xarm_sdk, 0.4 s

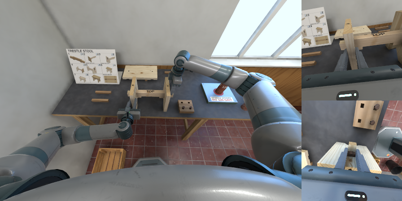R 603 -184 143, 1 8 -100, -100 9 0, 29. L 555 90 124, 94 -9 -32, -9 -100 1, 26. Base. Head -4 54. Camera 129 -5 702, 58 -4 -81, -7 -100 0
right.set_servo_cartesian([603.0, -183.5, 142.8, -179.9, 4.3, -95.3])
right.set_gripper_position(192)
left.set_servo_cartesian([554.6, 90.3, 124.3, 178.9, -71.2, -4.2])
left.set_gripper_position(172)
base.move(0.0, 0.0, 0.0)
head.move(-4.0, 54.0)

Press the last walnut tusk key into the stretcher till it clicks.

right.set_servo_cartesian([602.5, -184.2, 143.9, -180.1, 4.1, -95.2])
right.set_gripper_position(126)
left.set_servo_cartesian([554.9, 90.3, 124.4, 178.7, -71.1, -4.0])
left.set_gripper_position(102)
base.move(0.1, 0.0, 0.0)
